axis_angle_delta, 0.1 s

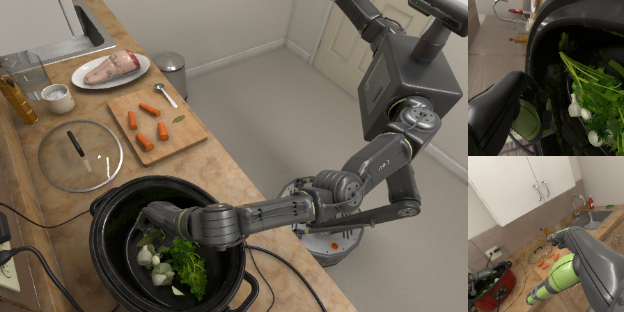R 323 -91 1409, 32 85 -41, 95 -25 21, 96, tips 15 -12 123, 21 106 124, 4 106 125, -13 107 122, -28 104 102. L 650 617 1078, 49 43 -75, -67 74 -2, 8, tips 17 -29 107, 18 -62 109, 6 -43 68, -9 -41 60, -21 -40 54. Camera 461 821 1705, 6 -61 -79, -98 -18 7

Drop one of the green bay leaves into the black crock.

right position: 0.0 0.0 0.0; rotation: 0.76 -0.52 -0.39 0.1
left position: 0.3 -0.4 0.8; rotation: -0.13 -0.24 0.96 0.8; gripper: 1.7; thumb: 0.0 0.7 0.1; index: -0.1 -0.8 0.0; middle: 0.0 0.0 0.1; ring: 0.0 0.0 0.1; little: 0.0 0.0 0.0
